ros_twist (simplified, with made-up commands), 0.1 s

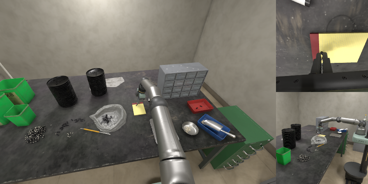R 766 5 42, -2 25 -97, -100 -8 0, 4. Base. Camera 17 136 789, 76 -13 -64, -17 -99 0

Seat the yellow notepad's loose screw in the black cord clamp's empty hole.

twist: {linear: {x: -0.002, y: 0.000, z: -0.027}, angular: {x: 0.00, y: 0.00, z: 0.00}}
gripper: {position: 0.000}
cmd_vel: {linear: {x: 0.000, y: 0.000}, angular: {z: 0.00}}
